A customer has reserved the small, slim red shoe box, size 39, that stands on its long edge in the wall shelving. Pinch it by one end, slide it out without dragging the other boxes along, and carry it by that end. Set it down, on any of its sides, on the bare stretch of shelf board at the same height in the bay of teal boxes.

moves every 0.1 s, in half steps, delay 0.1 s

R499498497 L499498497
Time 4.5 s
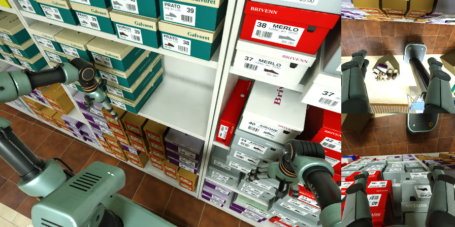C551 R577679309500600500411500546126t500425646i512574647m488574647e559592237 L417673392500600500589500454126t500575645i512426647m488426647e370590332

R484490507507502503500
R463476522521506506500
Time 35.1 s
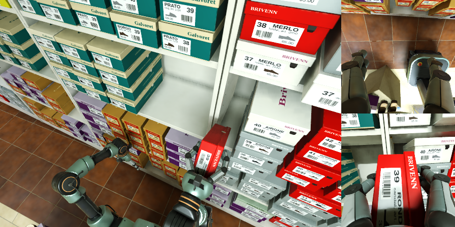C551 R525645325546486587588500453062t500458645i512537647m488536646e517726295 L417808392500600500589500454126t500575645i512426647m488426647e370725332

hold
hold
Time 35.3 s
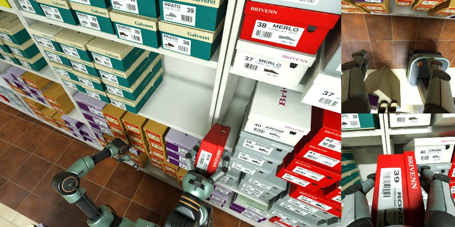C551 R525644325546485587588500453062t500458645i512537647m488536646e518726295 L417808392500600500589500454126t500575645i512426647m488426647e370725332

hold
R477488478503496499500
R450478463505488498500
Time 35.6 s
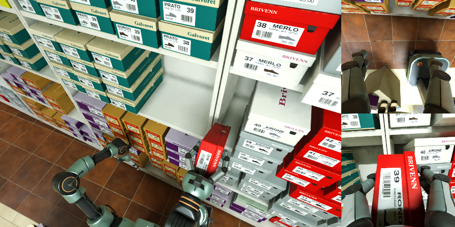C551 R525644325546485588589500453062t500458645i512537647m488536646e517726294 L417808392500600500589500454126t500575645i512426647m488426647e370725332

R429476467505482498500
R432482492503480499500
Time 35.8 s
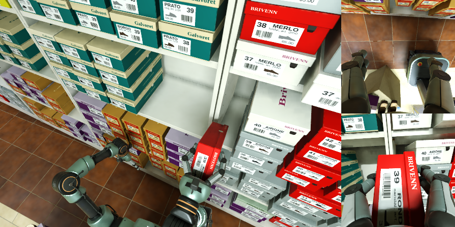C551 R518642321541483590591500458062t500458645i512537647m488536646e515723291 L417808392500600500589500454126t500575645i512426647m488426647e370725332

R442488526504478500500
R455490549507478499500
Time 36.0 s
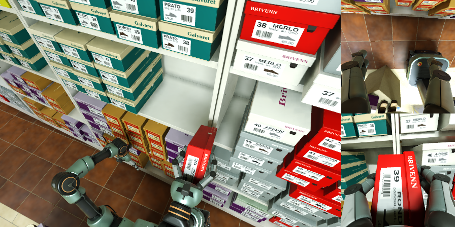C551 R511641321535484592594500465062t500457645i512537647m488536646e513723290 L417807392500600500589500454126t500575645i512426647m488426647e370725332

R473494567507482499500
R487494570507486499500
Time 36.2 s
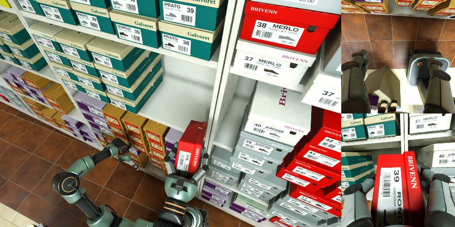C551 R506640328528482594596500472062t500457645i512537647m488536646e512724293 L417808392500600500589500454126t500575645i512426647m488426647e371725332

R495496571508486497500
R497498572510488497500
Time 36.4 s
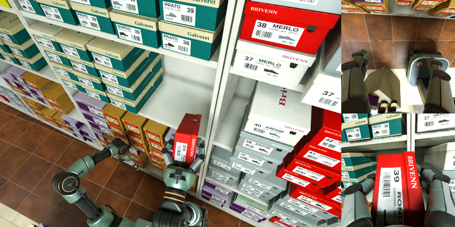C551 R505640336523480595597500476062t500457645i512537647m488536646e513727296 L417808392500600500589500454126t500575645i512426647m488426647e370725332

R501500574510488497500
R502498572509488499500
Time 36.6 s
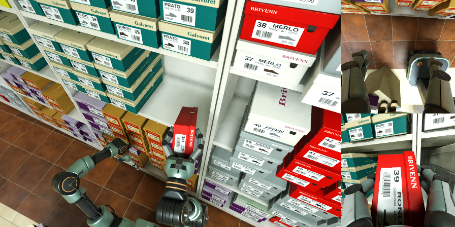C551 R505640344519478596598500481062t500457645i512537647m488536646e513729300 L417808392500600500589500454126t500575645i512426647m488426647e370725332

R503500572509490499500
R502502570509490499500
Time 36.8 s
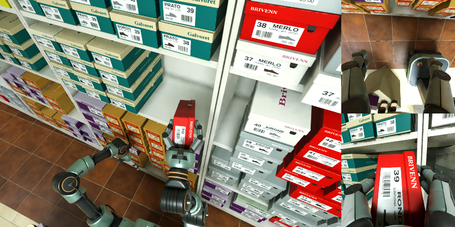C551 R505640352515476596599500485062t500457645i512537647m488536646e514732302 L417808392500600500589500454126t500575645i512426647m488426647e370725332

R503506572510490497500
R505506573512490498500
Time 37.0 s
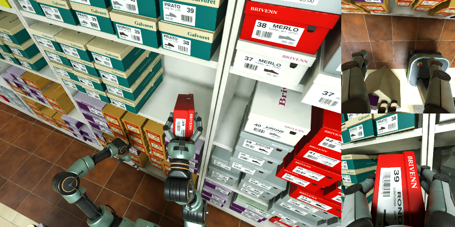C551 R505641360511473596599500489062t500457645i512537647m488536646e515735305 L417808392500600500589500454126t500575645i512426647m488426647e370725332

R504508571511490500500
R504510571511490500500
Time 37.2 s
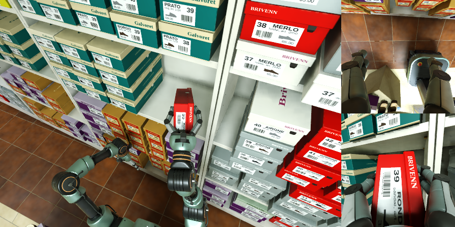C551 R505642368507470595600500492062t500457645i512537647m488536646e515737308 L417808392500600500589500454126t500575645i512426647m488426647e370725332

R505514569511492500500
R507518569509492499500
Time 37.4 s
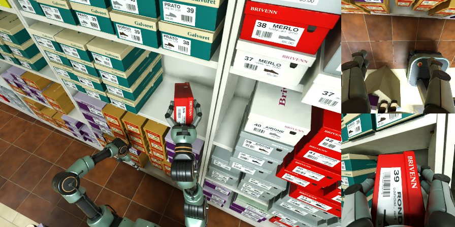C551 R506643376504468595600500495062t500457645i512537647m488536646e515740310 L417808392500600500589500454126t500575645i512426647m488426647e370725331

R507520569509490499500
R505520569511490500500
